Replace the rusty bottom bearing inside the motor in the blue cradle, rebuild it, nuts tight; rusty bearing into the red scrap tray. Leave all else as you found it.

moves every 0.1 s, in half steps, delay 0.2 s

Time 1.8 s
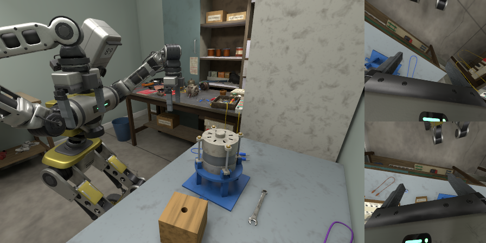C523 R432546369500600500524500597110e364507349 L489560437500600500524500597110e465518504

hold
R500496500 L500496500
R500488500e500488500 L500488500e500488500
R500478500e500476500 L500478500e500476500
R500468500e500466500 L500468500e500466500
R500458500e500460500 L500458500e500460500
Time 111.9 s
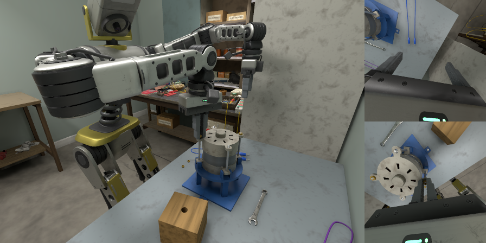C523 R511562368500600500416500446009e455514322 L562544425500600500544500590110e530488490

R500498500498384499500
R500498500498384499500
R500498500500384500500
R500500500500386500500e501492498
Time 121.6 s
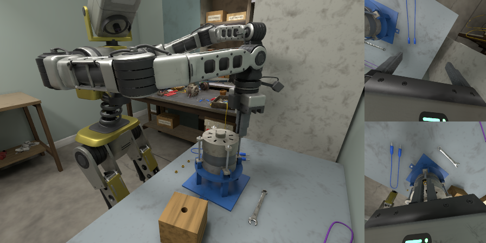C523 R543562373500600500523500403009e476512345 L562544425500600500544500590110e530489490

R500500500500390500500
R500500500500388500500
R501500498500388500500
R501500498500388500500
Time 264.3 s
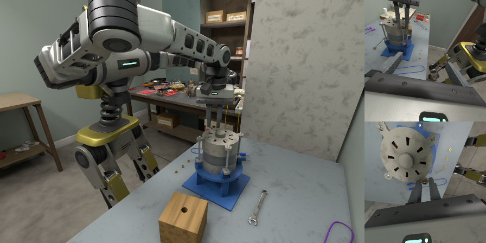C523 R524562387500600500401500515019e469489342 L528558439444535425420500560110e515519533

R502500501500384500500
R500500500500384500500
R500500500500384500500
R500500500500384500500
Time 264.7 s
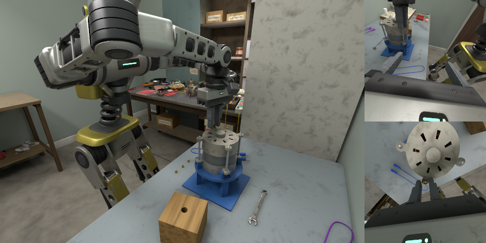C523 R524562387500600500418500443019e470493341 L528558439444535425420500560110e515519533

R500500500498384499500
R500500500500384500500
R500500500500384500500
R500500500501386498500
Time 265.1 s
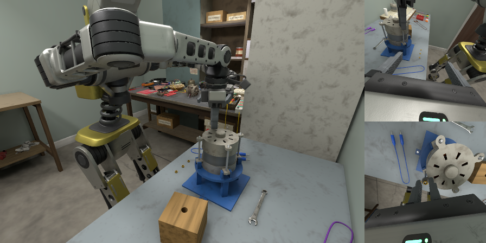C523 R524562387500600500502500400019e470497340 L528558439444535425420500560110e515519533

R499500502500386500500e500508497
R500500500500384500500
R502498501500384500500
R500500500500384500500
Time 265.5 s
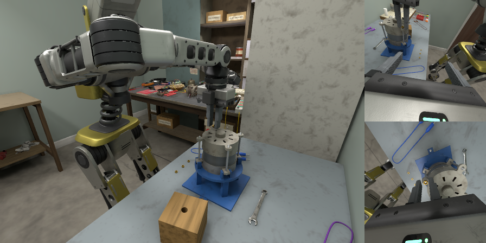C523 R524562387500600500570500429019e470499339 L528558439444535425420500560110e515519533

R500502500500384500500
R500500500500384500500
R500500500500384500500e500502500
R500500500500384500500
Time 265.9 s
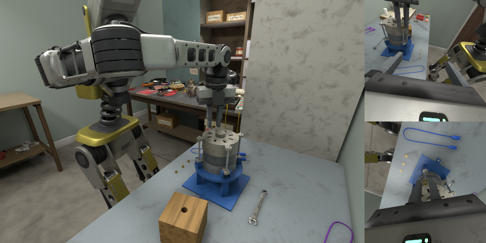C523 R524562387500600500600500508019e471502339 L528558439444535425420500560110e515519533

R500500500500384500500
R500500500500384500500
R500500500500386500500
R500500500500394500481
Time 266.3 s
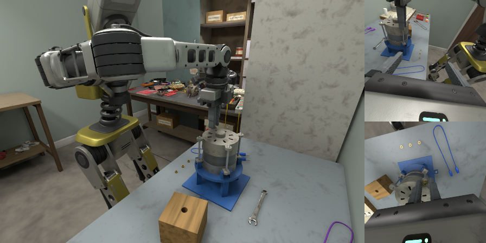C523 R524562387500600500557500582019e471503338 L528558439444535425420500560110e515519533

R500500500500432500500
hold
R500500500500496500500
R500500500500508500500
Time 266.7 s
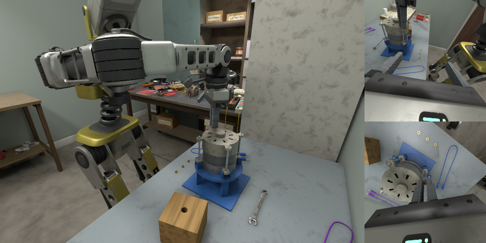C523 R524562387500600500489500599009e471505338 L528558438444535425420500560110e515519533

R500500500500550500500
R500500500500592500500e499486502
R500500500500612500500
R500500500500614500500
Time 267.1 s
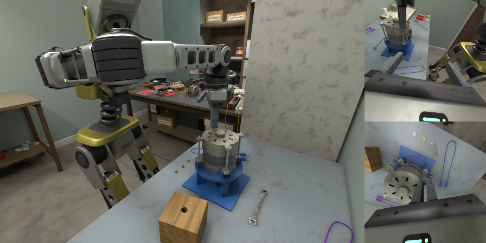C523 R524562387500600500503500600009e471505338 L528558439444535425420500560110e515519533

R500500500500614500500
R500500500500616500500
R500500500500616500500
R500500500500616500500
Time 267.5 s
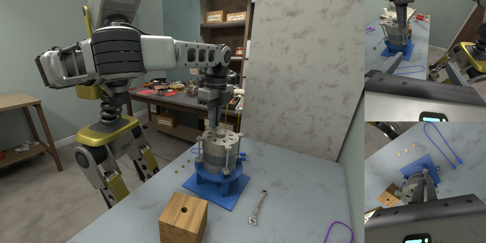C523 R524562387500600500577500564009e471503338 L528558439444535425420500560110e515519533

R500500500500616500500
R500500500500616500500
R500500500500616500500e497486500
R500500500500616500500
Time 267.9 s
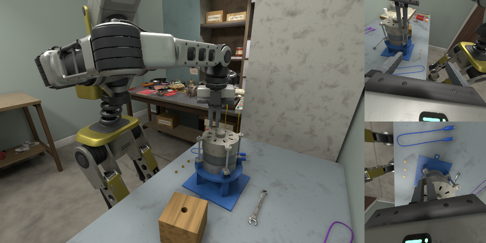C523 R524562387500600500596500471009e470501339 L528558439444535425420500560110e515519533

R499500502500616500500
R499500502500616500500
R499500502500614500500e497484503
R499500502502614501500
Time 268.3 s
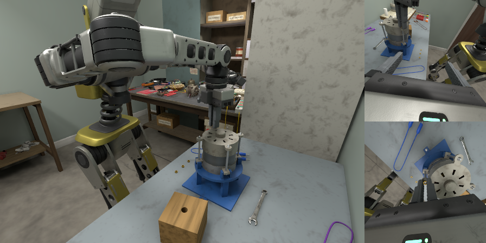C523 R524562387500600500539500408009e470499339 L528558439444535425420500560110e515518533

R499500502502616501500
R499500502500616500500
R499500502500616500500e498480506
R499500502500616500500
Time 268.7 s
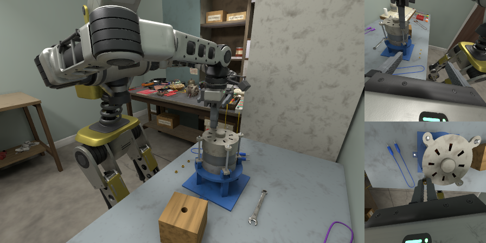C523 R524562387500600500455500411009e470496340 L528558438444535425420500560110e515519533

R499500502500616500500
R499500502500616500500
R499500502500614500500
R499500502502606501500
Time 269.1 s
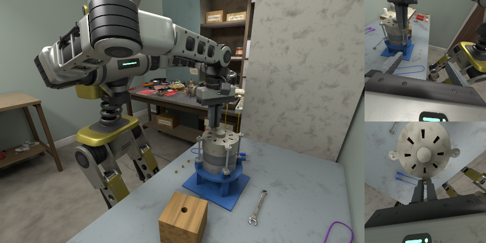C523 R524562387500600500402500478009e470492341 L528558438444535425420500560110e515519533

R499500502502568501500
hold
R499500502500504500500
hold
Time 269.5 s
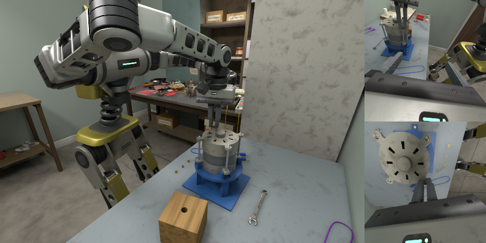C523 R524562387500600500407500537009e470489343 L528558439444535425420500560110e515519533

hold
R499500502500498500510
hold
hold
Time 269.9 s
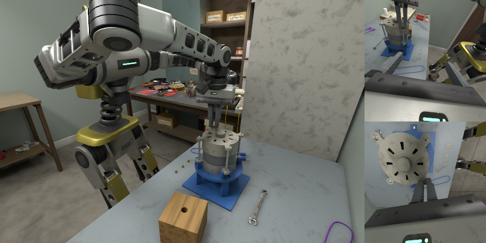C523 R524562387500600500408500540009e470489343 L528558438444535425420500560110e515519533

R501500498
R501500498500492500500
R501500498500452500500
R500500500500408500500
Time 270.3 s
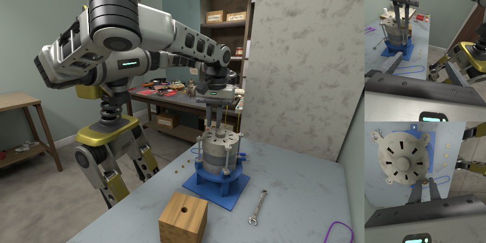C523 R524562387500600500408500538019e470489343 L528558439444535425420500560110e515519533

R500500500500388500500
R500500500500386500500e501512496
R500500500500386500500
R500500500500384500500
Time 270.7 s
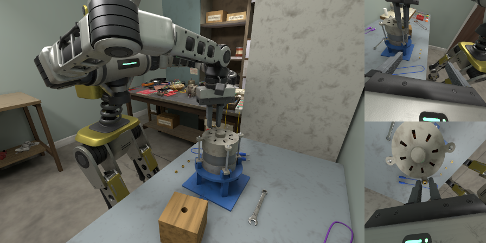C523 R524562387500600500404500472019e470492341 L528558439444535425420500560110e515519533

R500500500500384500500
R500502500500384500500
R500500500500384500500
R501500498500384500500
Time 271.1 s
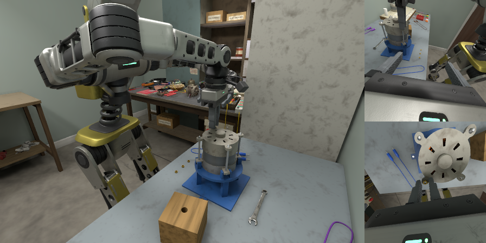C523 R524562387500600500450500414019e470495340 L528558439444535425420500560110e515519533

R500500500500384500500
R500500500500384500500e500508497
R500500500500384500500
R500500500500386500500
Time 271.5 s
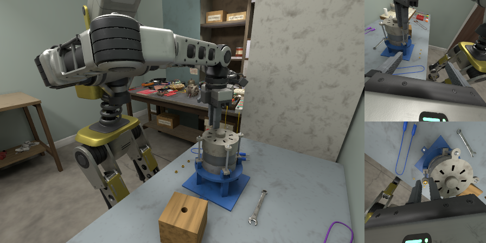C523 R524562387500600500544500410019e470499339 L528558439444535425420500560110e515519533

R500500500500386500500
R500500500500384500500
R499500502500384500500
R500500500500384500500
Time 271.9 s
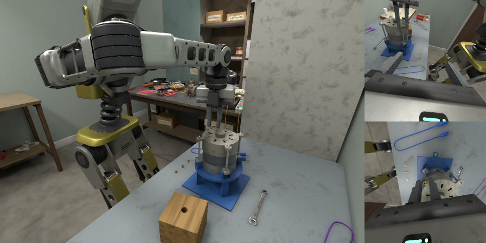C523 R524562387500600500597500476019e471501339 L528558439444535425420500560110e515519533

R500502500500384500500e502502501
R500500500500384500500
R500498500500384500500
R500500500500384500500
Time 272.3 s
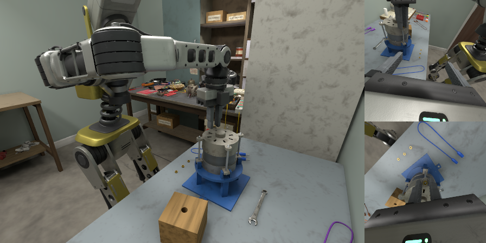C523 R524562387500600500581500559019e471503338 L528558439444535425420500560110e515519533

R500502500500384500500
R500500500500392500481
R500500500500434500500
R502500501500476500500
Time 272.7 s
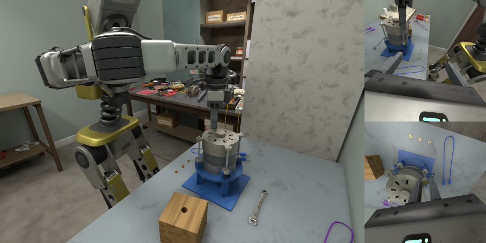C523 R524562387500600500517500598019e471505338 L528558439444535425420500560110e515519533

hold
R502500501500508500500
R500500500500550500500
R500500500500594500500
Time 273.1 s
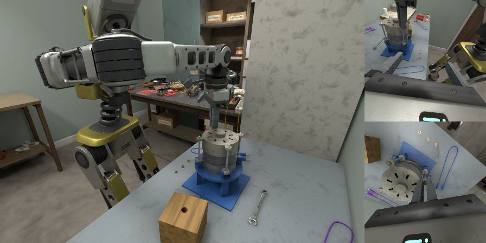C523 R524562387500600500488500599009e471505338 L528558438444535425420500560110e515519533

R500500500500612500500e500486503
R500500500500614500500
R500500500500616500500
R500500500500616500500
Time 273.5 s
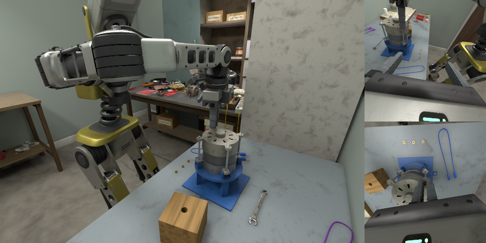C523 R524562387500600500553500585009e471504338 L528558439444535425420500560110e515519533

R500500500500616500500
R500500500500616500500
R500500500500616500500
R500500500500614500500
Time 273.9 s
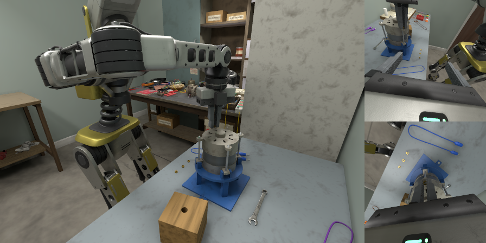C523 R524562387500600500597500524009e471502339 L528558439444535425420500560110e515519533

R500500500500614500500e500482506
R500500500500616500500
R497500500500616500500
R497500500500616500500
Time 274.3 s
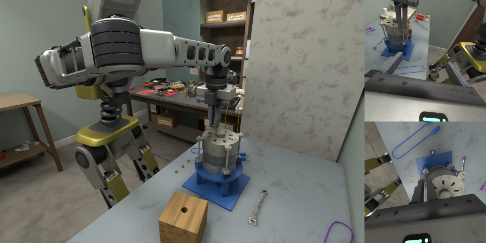C523 R524562387500600500574500433009e470500339 L528558439444535425420500560110e515519533

R497500500502616501500
R499500502502616501500
R499500502500616500500
R499500502500616500500
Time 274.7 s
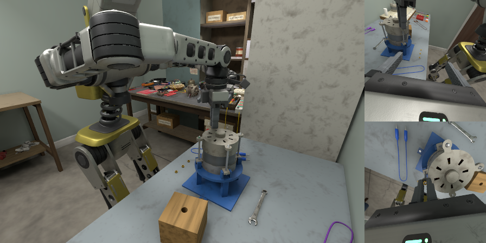C523 R524562387500600500496500400009e470497339 L528558439444535425420500560110e515519533

R499500502502614501500e499480507
R499500502502614501500
R499500502502616501500
R499500502502616501500
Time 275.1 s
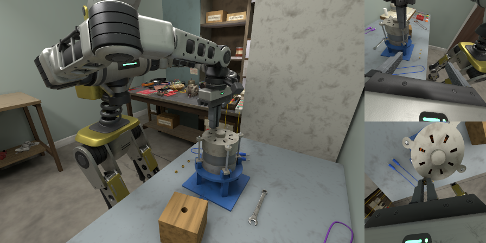C523 R524562387500600500421500438009e470494341 L528558438444535425420500560110e515519533

R499500502500616500500
R499500502500608500500
R500500503500568500500
hold
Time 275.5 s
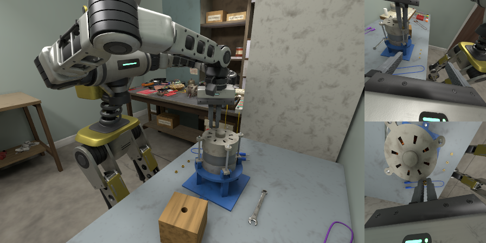C523 R524562386500600500401500510009e470490342 L528558438444535425420500560110e515519533

hold
hold
R500500503500500500510
hold
hold
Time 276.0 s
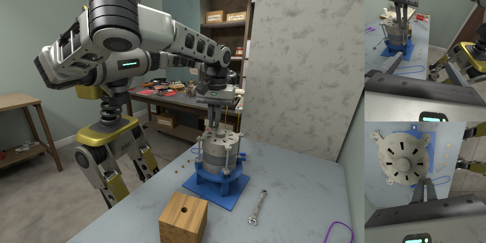C523 R524562386500600500408500539009e470489343 L528558438444535425420500560110e515519533

hold
R500500497500472500500
R500500497500426500500
R500500500500396500500
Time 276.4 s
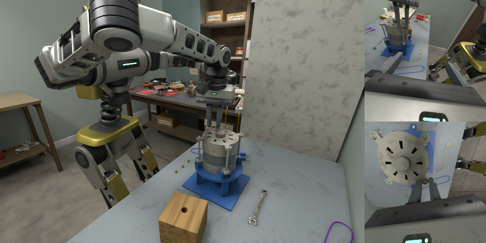C523 R524562387500600500408500539019e470489343 L528558439444535425420500560110e515519533

R500500500500386500500
R500500500500384500500
R500500500500384500500
R500500500500384500500
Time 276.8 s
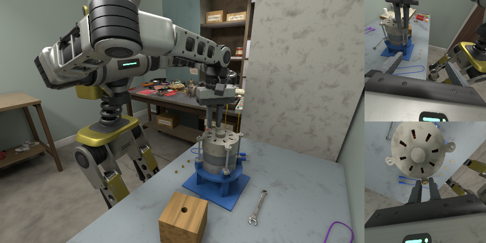C523 R524562387500600500404500472019e470493341 L528558439444535425420500560110e515519533

R500500500500386500500e501506498
R500500500500386500500
R500500500500384500500
R500500500500384500500
